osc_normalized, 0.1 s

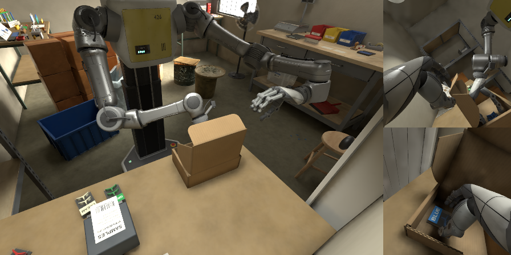R 612 58 46, 6 20 -98, 99 -9 4, 64, tips 12 11 134, 25 91 136, 7 91 135, -12 92 131. L 676 172 253, -13 -73 -67, 12 66 -75, 55, tips 13 -15 134, 25 -87 135, 6 -86 135, -12 -88 131. Base. Camera 1011 -331 618, -65 43 -63, 53 85 3

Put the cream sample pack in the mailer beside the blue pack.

[-0.038, 0.002, 0.137, -0.006, -0.076, 0.000, -0.25, 0.000, 0.000, 0.000, 0.000, 0.000, 0.000, 0.000, 0.000, 0.000, 0.000, 0.000, 0.000, 0.000, 0.000, 0.000, 0.000, 0.000, 0.000, -0.07, 0.000, 0.000, 0.000, 0.000, 0.000, 0.000, 0.000, 0.000, 0.000, 0.000, 0.000, 0.000, 0.000, 0.000, 0.000]
